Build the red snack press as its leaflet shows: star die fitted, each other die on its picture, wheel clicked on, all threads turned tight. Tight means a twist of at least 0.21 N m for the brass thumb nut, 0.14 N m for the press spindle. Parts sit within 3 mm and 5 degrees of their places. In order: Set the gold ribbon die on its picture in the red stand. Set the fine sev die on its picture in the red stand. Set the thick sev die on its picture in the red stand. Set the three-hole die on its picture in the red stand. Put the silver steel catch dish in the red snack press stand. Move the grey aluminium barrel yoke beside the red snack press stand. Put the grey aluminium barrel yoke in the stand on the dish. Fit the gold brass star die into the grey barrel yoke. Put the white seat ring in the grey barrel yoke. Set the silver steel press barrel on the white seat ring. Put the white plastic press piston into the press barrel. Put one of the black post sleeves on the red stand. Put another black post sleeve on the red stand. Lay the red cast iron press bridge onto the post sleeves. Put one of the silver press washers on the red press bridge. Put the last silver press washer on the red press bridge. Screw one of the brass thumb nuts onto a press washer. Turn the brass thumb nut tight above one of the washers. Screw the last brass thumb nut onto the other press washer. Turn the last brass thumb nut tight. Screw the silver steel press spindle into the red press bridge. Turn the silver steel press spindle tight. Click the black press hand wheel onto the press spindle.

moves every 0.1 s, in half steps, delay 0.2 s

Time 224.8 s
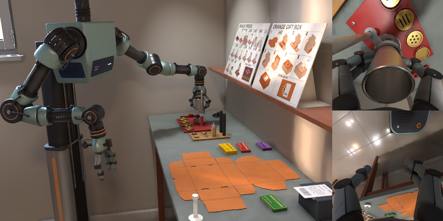C514 R435641563513599497524500597074t500454645i512545647m488545647e349578577 L548634772498600498416500555047t500533633i512469635m488469632e479558738

Lt500500501i500500501m500500501
Lt500501502i500498503m500498503
Lt500503504i500497504m500497504
L496498498t500503505i500497505m500497505
Lt500502503i500499502
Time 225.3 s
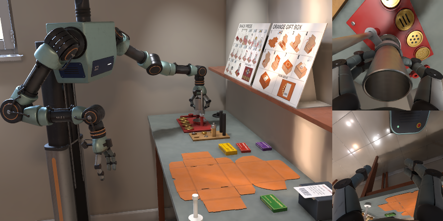C514 R435641563513599497524500597074t500454645i512545647m488545647e349578577 L548634772499600498416500555052t500535635i512466638m488466635e479558738

Lt500501501m500499502
Li500501499
hold
L497500500t500502500
L497496500t500502500i500499499
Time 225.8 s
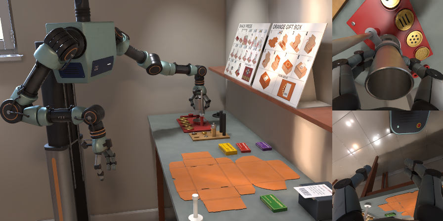C514 R435641563513599497524500597074t500454645i512545647m488545647e349578578 L548634772498600498416500555055t500537638i512466639m488463639e479558738

Lt500502501i500499500
L496494498i500498500m500499500
Lt500501500i500498500
L497494500i500498500
Li500498500m500499500
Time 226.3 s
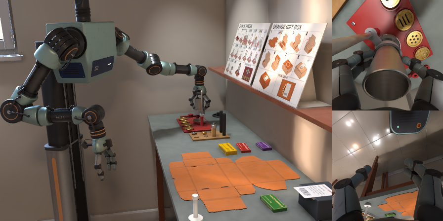C514 R435641563513599497524500597074t500454645i512545647m488545647e349578578 L547633772499600498416500555058t500539639i512464639m488463639e478558738

hold
hold
L498466497
L498436497
L497424500
L498424497t500498497i500504494m500504494
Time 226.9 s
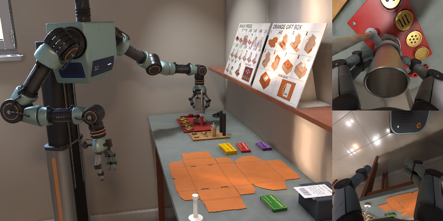C514 R435641563513599497524500597074t500454645i512545647m488545647e349578578 L548629772499600498416500555059t500539638i512462639m488462639e476557741

L506430481498494501500t500488491i500511492m500512492
L515440465498490501500i500511493m500511493
L516462453500490500500i500510497m500510497
L511486449501492502500t500497498m500506499
L498498448500494500500t500498500i500506500m500505500
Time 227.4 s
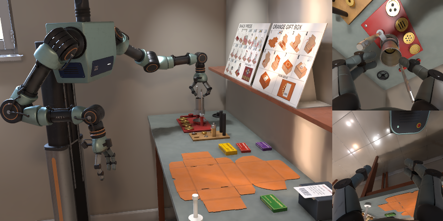C514 R435641563513599497524500597074t500454645i512545647m488545647e349578577 L550611767499600498414500551038t500529630i512473631m488473631e475555743

L489500449t500497501m500504500
L483502448500500500500t500494501i500503500
L486506441500504500500t500495499i500501499m500501499
L490514422500512500500t500493497i500503498m500503498
L496518403500518500500t500501500i500501500m500501500
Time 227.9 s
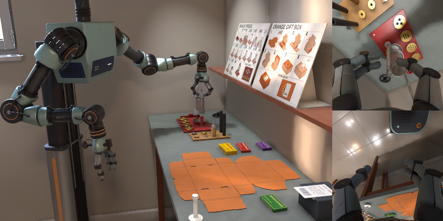C514 R435641563513599497524500597074t500454645i512545647m488545647e349578578 L549611753499600499412499548026t500523630i512480631m488480631e471561743

L503522393499520498500t500498499i500504499m500504499
L509524391499524498500t500502501i500499501m500499501
L512522394500524500500t500500501
L513522393500524500500
L514522390500522500500
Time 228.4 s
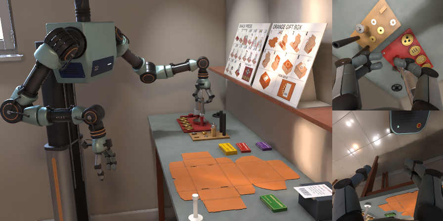C514 R435641562513599497524500597074t500454645i512545647m488545647e349578578 L550618726499600499423500563021t500521629i512482630m488482630e473572728

L513520393502520499500
L511518393500518497500
L511516393499518498500
L512516394500516500500
L511516390500516500500
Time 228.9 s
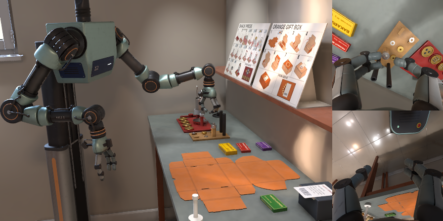C514 R435641562513599497524500597074t500454645i512545647m488545647e349578578 L554624699499600499435500576023t500521630i512481631m488481630e476579709

L509516391502516499500
L511514393500514497500
L509514394499514498500
L507514398500514500500
L507510415502510499500
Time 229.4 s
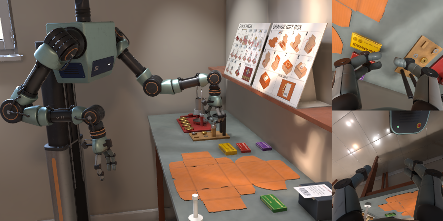C514 R435641562513599497524500597074t500454645i512545647m488545647e349578578 L558629666500600500449500586023t500521630i512480631m488480630e481578681

L505506438500508497500
L502502467499504498500
hold
hold
hold
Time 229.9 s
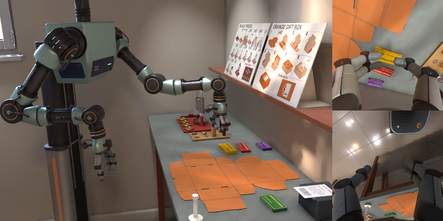C514 R435641562513599497524500597074t500454645i512545647m488545647e349578578 L560631649500600501455499589023t500521630i512480631m488480630e483574671

hold
hold
L498500501
L498500504
hold
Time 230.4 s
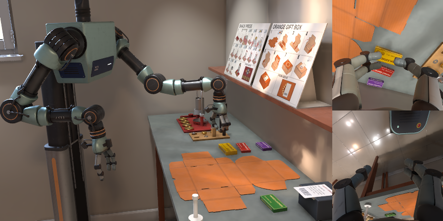C514 R435641562513599497524500597074t500454645i512545647m488545647e349578578 L560631649500600500455500589023t500521630i512480631m488480630e483574671

hold
hold
B500500498
B501499490
B503497479
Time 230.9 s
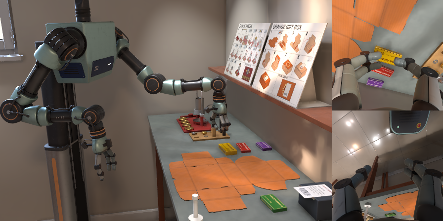C514 R435641562513599497525500597074t500454645i512545647m488545647e349578578 L560632649500600500455500589023t500521630i512480631m488480630e483574671

B504495468
B505494458
B506493449
B507492442
B508491434
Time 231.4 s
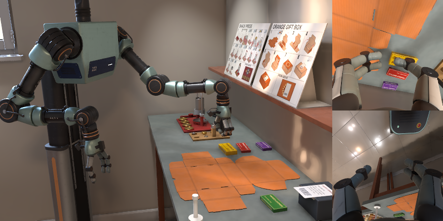C514 R426641555513599495537500593074t500454645i512545647m488545647e343578581 L561632625500600500467500595023t500521630i512480631m488480630e488574657

B509490430
B509489426
B509489421
B509490423
B509489422
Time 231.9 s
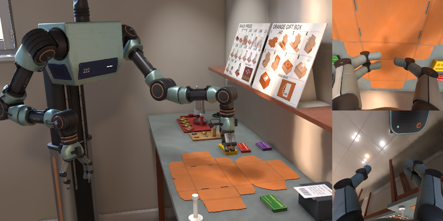C514 R406641543511599492561500579074t500454645i512545647m488545647e333578592 L555632574500600500494500600023t500521630i512480631m488480630e493574625

B509489424
B508490429
B508491434
B507492441
B506493448
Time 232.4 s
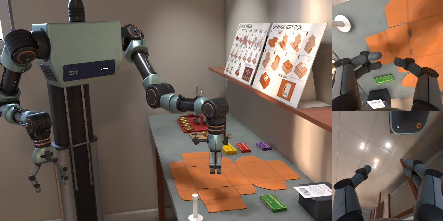C514 R383641538509599489580500559074t500454645i512545647m488545647e326578605 L534632526500600500522500597023t500521630i512480631m488480630e489574592

B505494456
B505495466
B503497476
B501498488
hold
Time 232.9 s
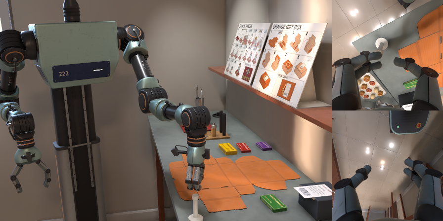C514 R370641538507599488589500547074t500454645i512545647m488545647e323578612 L518632503500600500537500593023t500521630i512480631m488480630e483574575

hold
hold
hold
hold
hold
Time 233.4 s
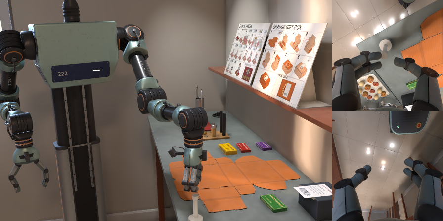C514 R369641538507599488589500546074t500454645i512545647m488545647e323578613 L517632502500600500537500593023t500521630i512480631m488480630e483574574

hold
hold
L500516497500504500500
L501534492500508500500
L501540494
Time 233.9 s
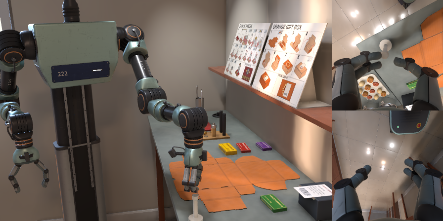C514 R369641538507599488589500546074t500454645i512545647m488545647e323578613 L517633502500600500538500592023t500521630i512480631m488480630e483573574

L499536498
L500520503
L500504503
hold
Lt500495500i500504500m500504500
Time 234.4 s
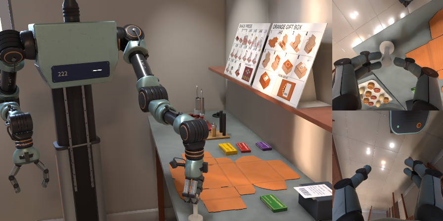C514 R369641538507599488589500546074t500454645i512545647m488545647e323578613 L517641501500600500541500591023t500521630i512480631m488480630e484572572

Li500505500m500505500
Lt500495500i500505500m500505500
Lt500497500i500505500m500505500
Lt500497500i500505500m500505500
Lt500501500i500501500m500501500
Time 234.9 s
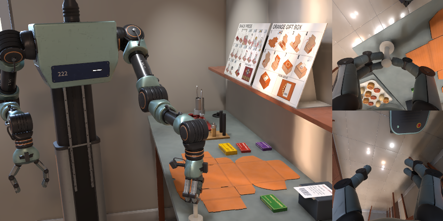C514 R369641538507599488589500546074t500454645i512545647m488545647e323578613 L517641501500600500540500591012t500516630i512486631m488486631e484572572

L500498503t500498497i500502498m500502498
Lt500494495i500505496m500505496
Lt500491494i500506496m500507496
Lt500493496m500506497
Lt500492497i500506498m500507497
hold
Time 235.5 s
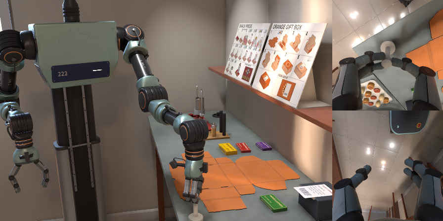C514 R369641538507599488589500546074t500454645i512545647m488545647e323578613 L517641501500600500541500591009t500514628i512488629m488487630e484572572

Lm500508497
Li500507497
hold
L500494503
L502470506
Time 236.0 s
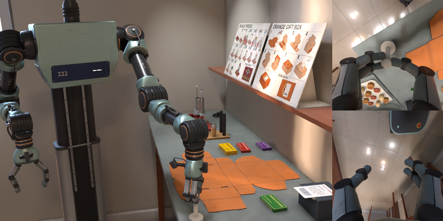C514 R369641538507599488589500546074t500454645i512545647m488545647e323578613 L517641501500600500540500591009t500514628i512488630m488487630e484572572

L508444514
L526434538498496501500
L543440562498492501500
L556450578497490500500
L560460583497490500500
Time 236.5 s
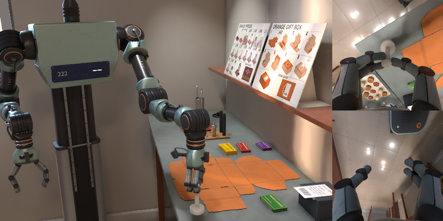C514 R369641538507599488589500546074t500454645i512545647m488545647e323578613 L521630506500600499539501592009t500514629i512489630m488487630e486577579

L559468581498490501500
L562470581498490501500
L562470581498490501500
L560470583500488500500
L557470582500488500500
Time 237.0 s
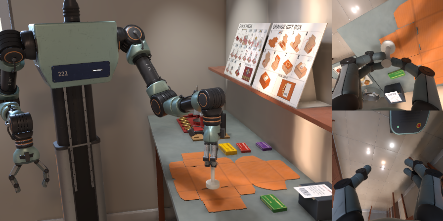C514 R369641538507599488589500546074t500454645i512545647m488545647e323578613 L538620528500600496530503595009t500514629i512489630m488487630e500581599

L558470584500490500500
L560470583500490500500
L560468583501490502500
L559468581504490502500
L557468582503488500500
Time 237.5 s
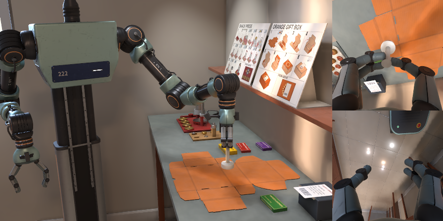C514 R369641538507599488589500546074t500454645i512545647m488545647e323578613 L555612551501600496519503598009t500514629i512489630m488487630e516575620

L557468582503488500500
L555468579503490500500
L545472564503492500500
L532478549503494500500i500506497m500509495
L516488526
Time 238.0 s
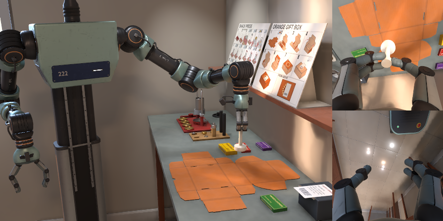C514 R369641538507599488589500546074t500454645i512545647m488545647e323578612 L571604572500600499509501600009t500514629i512489630m488487630e528560639

L503494508
hold
hold
hold
hold
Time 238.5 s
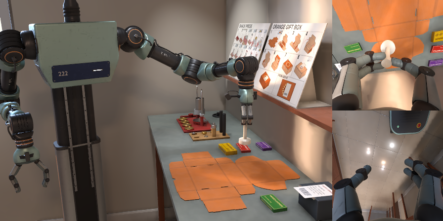C514 R369641538506599488589500546074t500454645i512545647m488545647e323578613 L574602577500600500508500600009t500514629i512489630m488487630e529557641

hold
L496496501
hold
L496498501
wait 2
B500500503
B499502510
B499504521
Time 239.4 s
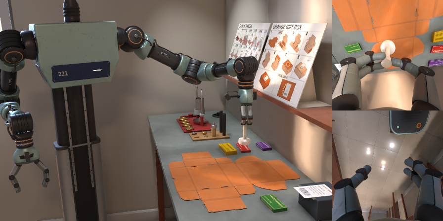C514 R369641538506599488589500546074t500454645i512545647m488545647e323578612 L574602577500600500508500600009t500514629i512489630m488487630e529557642

B498506533
B498507543
B497509551
B497510560
B496511567
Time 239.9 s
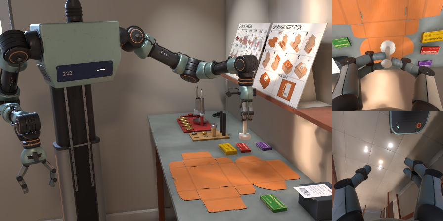C514 R378641537508599489584500554074t500454645i512545647m488545647e326578607 L578602596500600500498500600009t500514629i512489630m488487630e527557655

B496512571
L496496501 B496513576
B496513577
B495513577
B495513575
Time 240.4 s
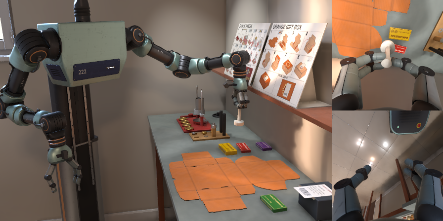C514 R406641540511599491565500576074t500454645i512545647m488545647e337578590 L581602653500600500469500595009t500514629i512489630m488487630e513557700

B496512572
B496511566
B496510561
B497509552
B498508545
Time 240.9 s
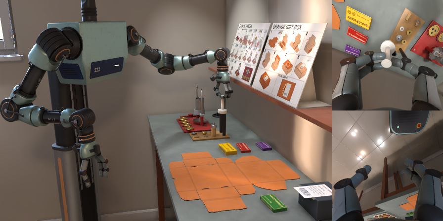C514 R431641550513599494542500591074t500454645i512545647m488545647e350578580 L568602707500600500445500583009t500514629i512489630m488487630e491557732

B499506535
B499504523
B499502511
hold
hold
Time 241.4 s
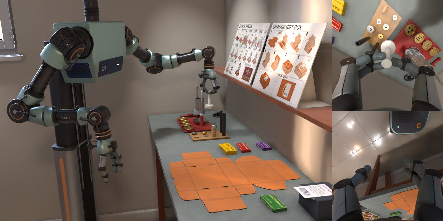C514 R442641558513599496529500596074t500454645i512545647m488545647e356578576 L557602731500600500434500575009t500514629i512489630m488487630e479557744

hold
hold
hold
hold
hold
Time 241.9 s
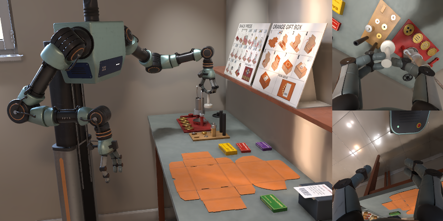C514 R442641557513599496529500596074t500454645i512545647m488545647e356578577 L557602731500600500434500575009t500514629i512489630m488487630e479557744

hold
B501499502
B509495513
B521489530
B531483544
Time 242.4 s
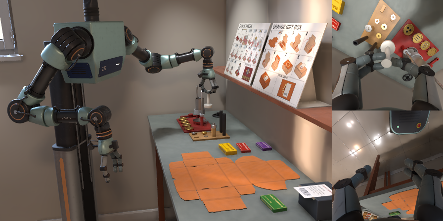C514 R442641557513599496529500596074t500454645i512545647m488545647e356578576 L556602732500600500434500575009t500514629i512489630m488487630e479557744

B536481550
B532484544
B521489530
B508495513
Lt500493497m500509494
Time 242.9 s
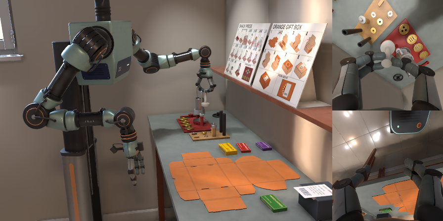C514 R470642550513599499512499599074t500454645i512545647m488545647e381578555 L554602740499600500422499563009t500514629i512489630m488487630e474557741

hold
hold
hold
hold
hold
